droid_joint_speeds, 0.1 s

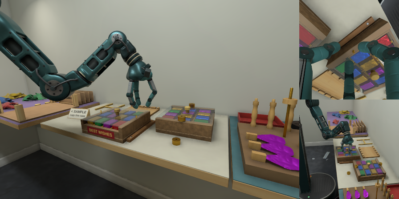R joints 51 27 105 -14 -94 -163, 356 -383 132, 0 0 -100, -29 96 0, 37, tips 0 -27 153, 23 13 152, -23 13 152. Torso joints 669. Base. Camera -111 -645 261, 88 42 -21, 42 -91 -4

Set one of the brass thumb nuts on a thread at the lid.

[0.31, 0.45, -0.96, -0.08, 0.50, 0.15, 0.75, 0.000, 0.000, 0.000, 0.000, 0.000, 0.000, 0.000, 0.000, 0.000, 0.000, 0.000, 0.000, 0.00]
